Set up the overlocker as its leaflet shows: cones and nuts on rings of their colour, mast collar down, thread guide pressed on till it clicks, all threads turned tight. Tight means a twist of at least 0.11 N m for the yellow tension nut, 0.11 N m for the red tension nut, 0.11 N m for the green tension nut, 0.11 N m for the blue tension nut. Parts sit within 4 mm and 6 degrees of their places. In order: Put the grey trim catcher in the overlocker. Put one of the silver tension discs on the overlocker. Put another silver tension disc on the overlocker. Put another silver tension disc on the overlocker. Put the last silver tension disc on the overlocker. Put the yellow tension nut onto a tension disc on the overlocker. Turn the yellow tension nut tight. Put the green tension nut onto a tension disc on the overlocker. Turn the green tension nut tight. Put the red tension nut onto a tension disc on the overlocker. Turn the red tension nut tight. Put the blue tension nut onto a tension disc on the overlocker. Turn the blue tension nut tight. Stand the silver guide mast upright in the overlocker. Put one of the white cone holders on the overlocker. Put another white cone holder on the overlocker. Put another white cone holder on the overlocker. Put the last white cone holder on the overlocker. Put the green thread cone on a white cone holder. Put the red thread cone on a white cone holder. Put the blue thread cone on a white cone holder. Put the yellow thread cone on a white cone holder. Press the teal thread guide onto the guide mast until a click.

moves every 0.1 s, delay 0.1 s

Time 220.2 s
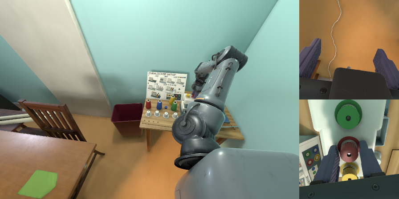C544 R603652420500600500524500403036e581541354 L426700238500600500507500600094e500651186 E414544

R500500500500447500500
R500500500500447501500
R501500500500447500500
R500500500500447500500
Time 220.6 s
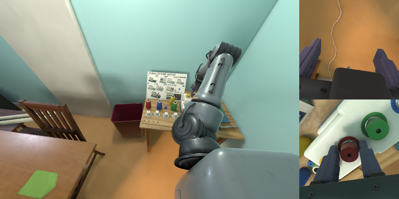C544 R603651420500600500587500451036e575538357 L426700237500600500507500600094e500651186 E414544

R499500500500447501500
R500500500500447500500
R501500500501447500500
R500500500500447501500
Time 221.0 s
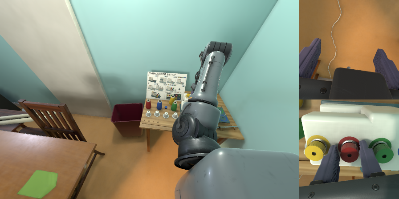C544 R603652420500600500595500530036e568538360 L426700237500600500507500600094e500651186 E414544

R500500501500448500500
R500500501500448500500
R500500500500447500500
R500500500500450501500
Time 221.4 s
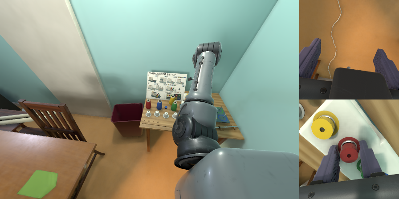C544 R603652420500600500544500590036e562541364 L426700238500600500507500600094e500651186 E414544

R500500500500470501500
R500500500500490500500
hold
R500500500500501500464
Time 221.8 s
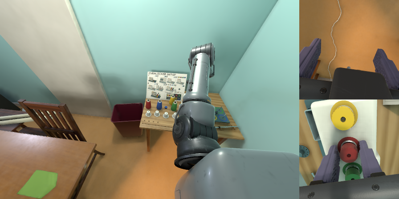C544 R603652420500600500507500600036e560542365 L426700237500600500507500600094e500651186 E414544

hold
hold
hold
hold
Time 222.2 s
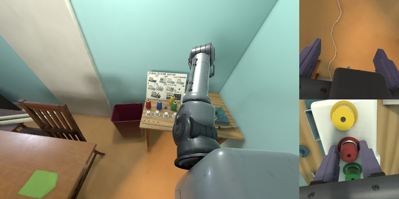C544 R603651420500600500508500600033e561542365 L426700238500600500507500600094e500651186 E414544

R500500500
R500500500500503500500
R500500500500523500500
R500500500500544500500
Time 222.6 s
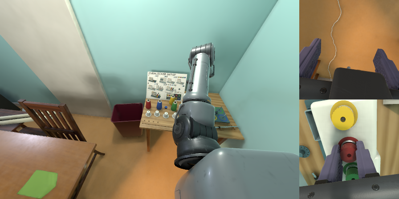C544 R603651420500600500515500599026e562541364 L426700238500600500507500600094e500651186 E414544

R500500500500552500500
R500500500500553500500
R500500500500553500500
R500500500500554500500
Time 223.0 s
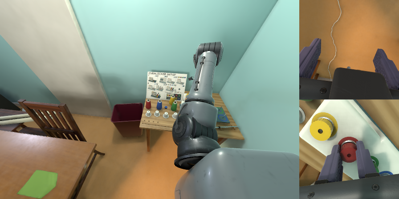C544 R603652420500600500580500559026e567538361 L426700238500600500507500600094e500651186 E414544

R500500500500554500500
R500500500500554500500
R500500500500554500500
R500500500500553500500
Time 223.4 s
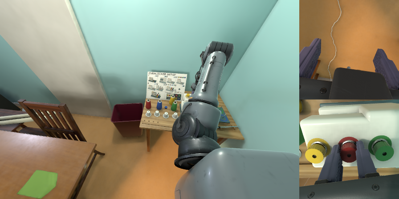C544 R603652420500600500598500480026e574538357 L426700238500600500507500600094e500651186 E414544

R500500500500554500500
R500500500500554500500
R500500500500553500500
R500500500500553500500
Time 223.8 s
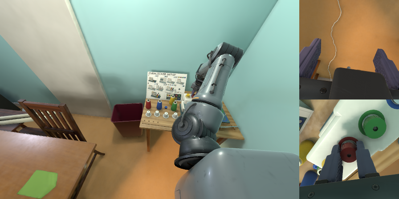C544 R603652420500600500552500414026e581541354 L426700238500600500507500600094e500651186 E414544

R500500500500554500500
R500500500500554500500
R500500500500553500500
R500500500500553500500
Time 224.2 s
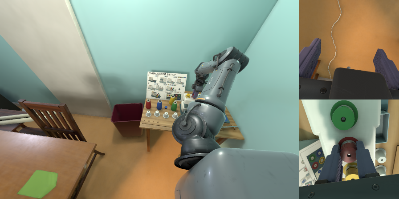C544 R603652420500600500472500404026e587545352 L426700238500600500507500600094e500651186 E414544

R500500500500554500500
R500500500500554501500
R500499500500554501500
R500499500500553500500
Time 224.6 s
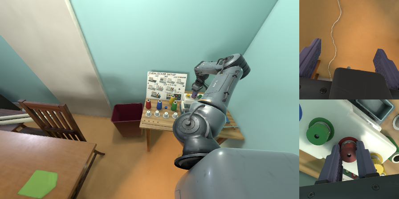C544 R603652420500600500410500456026e591552351 L426700238500600500507500600094e500651186 E414544

R500499500500553500500
R500499500500554500500
R500499500500554500500
R500499500500554500500
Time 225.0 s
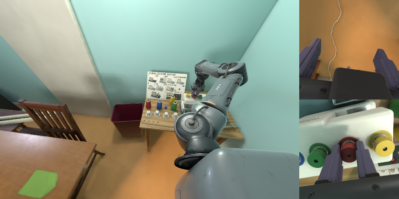C544 R603652420500600500407500536026e594560350 L426700237500600500507500600094e500651186 E414544

R500499500500554500500
R500499500500550500510
R500499500500531500500
hold
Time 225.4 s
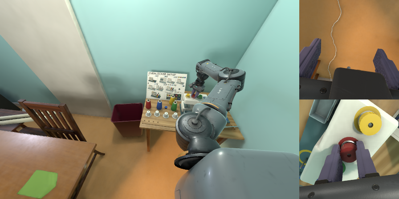C544 R603652420500600500457500590026e596565350 L426700237500600500507500600094e500651186 E414544

hold
hold
hold
hold
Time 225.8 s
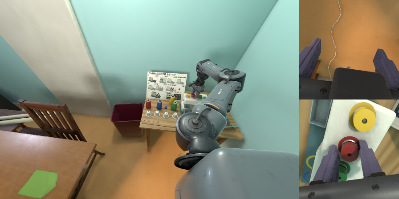C544 R603651420500600500460500592036e596565349 L426700238500600500507500600094e500651186 E414544

hold
hold
R500500501500480500500e497484500
R500500500500460500500
R500500500500453500500
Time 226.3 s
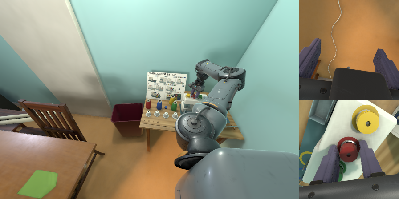C544 R603652420500600500434500575036e594560350 L426700238500600500507500600094e500651186 E414544

R500500500500452500500
R500500499500452500500
R500500500500453500500
R500500500500453500500
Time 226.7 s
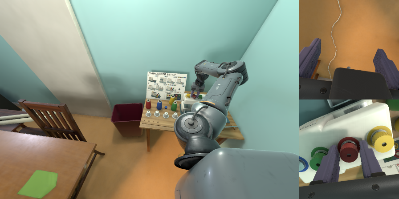C544 R603652420500600500401500512036e592554351 L426700237500600500507500600094e500651186 E414544

R500499500500452500500e491483502
R500500500500452500500
R500500500500453500500
R500500500500453501500
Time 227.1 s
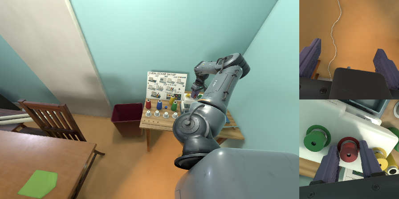C544 R603651420500600500418500442036e588548352 L426699238500600500507500600094e500651186 E414544

R500500500500453500500
R501500500501453500500
R500500500500456500500
R500500500500473500500
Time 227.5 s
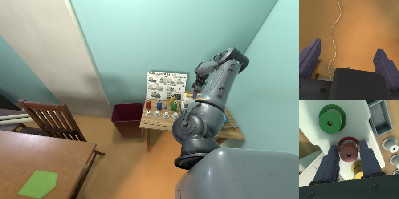C544 R603651420500600500476500403036e584543353 L426700237500600500507500600094e500651186 E414544

R500500501500491500500
R501499500
R500500500500500500464
R500500500
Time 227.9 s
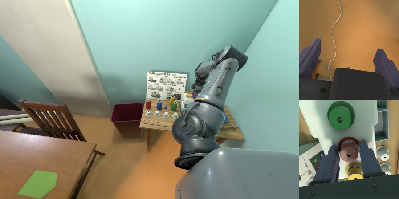C544 R603651420500600500484500401036e583543354 L426699237500600500507500600094e500651186 E414544

hold
hold
hold
hold
R500500500500504500500
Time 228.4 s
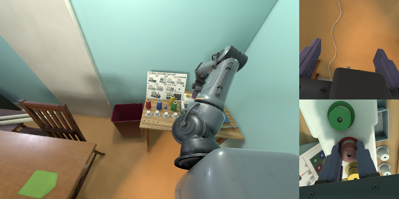C544 R603651420500600500484500401027e583543353 L426699238500600500507500600094e500651186 E414544

R500500500500521500500
R500500500500539500500
R500500500500547500500
R500500500500545500500
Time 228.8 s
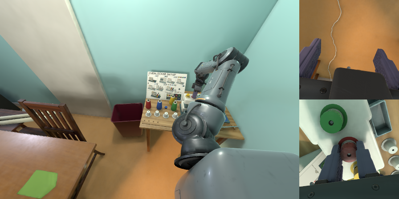C544 R603651420500600500447500415026e587546352 L426699237500600500507500600094e500651186 E414544

R500500500500528500500
hold
R500500500500503500500
hold
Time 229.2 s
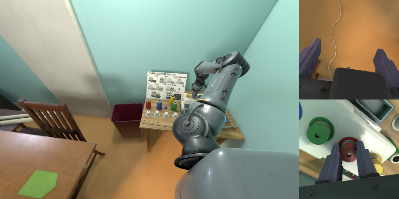C544 R603651420500600500422500437027e588548352 L426699238500600500507500600094e500651186 E414544

hold
R500500500500501500510
hold
hold
hold
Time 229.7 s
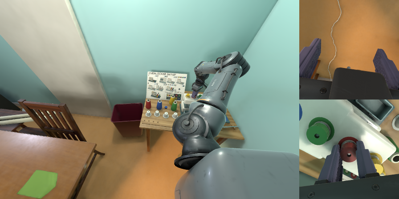C544 R603651420500600500422500438036e588548352 L426699238500600500507500600094e500651186 E414544

R499498500
R499487500
R495477501
R478479502500498500500
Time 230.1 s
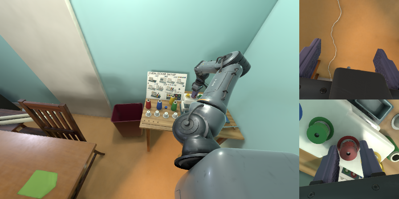C544 R602648420500600500421500438037e588544351 L426699237500600500507500600094e500651186 E414544

R459486504500496500503
R450493504500496500500
R448499504500496500500e487494507
R448506505500495500500e485499511
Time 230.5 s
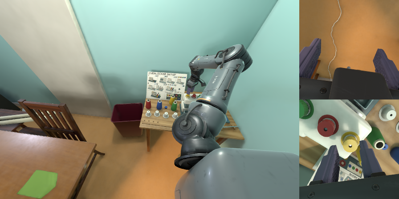C544 R584642422500600500425500434040e583540352 L426699237500600500507500600094e500651186 E414544

R450513505500495500500e485506514
R454522504500495501500e486512515
R458530503500495501500
R464537503500495500500
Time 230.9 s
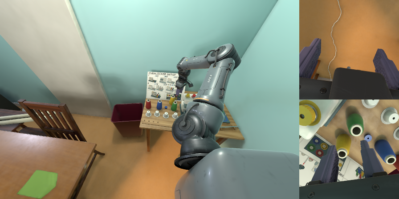C544 R563650424500600500430500429040e577545359 L426700238500600500507500600094e500652186 E414544

R471543503500495500500
R476546503500495500500
R479547502500495500500
R482546501501496500500
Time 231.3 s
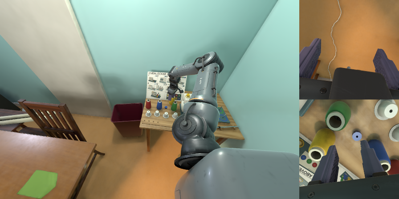C544 R551669425500600499436500423040e568557367 L426699237500600500507500600094e500651186 E414544

R484543501501496500500
R490534501
R495524501500499500500
R499512501
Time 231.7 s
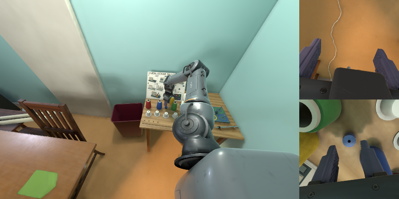C544 R545686425500600500439500420040e560566371 L426699237500600500507500600094e500651186 E414544

R500503500
hold
hold
R500507500
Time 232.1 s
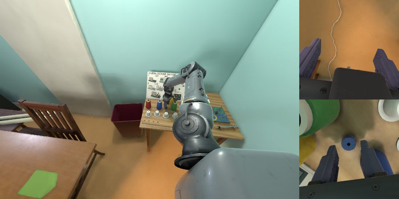C544 R545688426500600500440500420040e560566371 L426699238500600500507500600094e500651186 E414544

R500515500
R500518500
R500517500
R500514500
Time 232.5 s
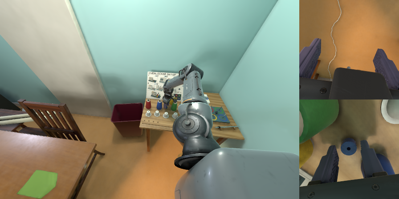C544 R544694426500600500440500420040e556570372 L426699237500600500507500600094e500651186 E414544

R500510500
hold
R500501500
R500500500
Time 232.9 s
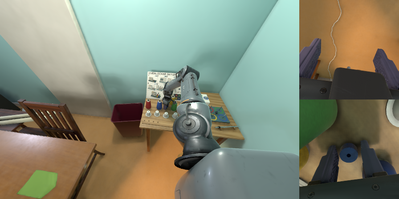C544 R545698426500600500440500420040e554572373 L426699238500600500507500600094e500651186 E414544

R500500500500500500460
hold
hold
hold
hold
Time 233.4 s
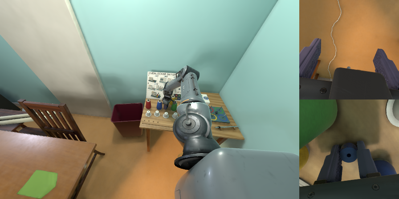C544 R545698426500600500440500420025e554572373 L426699238500600500507500600094e500651186 E414544

hold
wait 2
R500488500
R501474500500499500500
R505462500500495500500
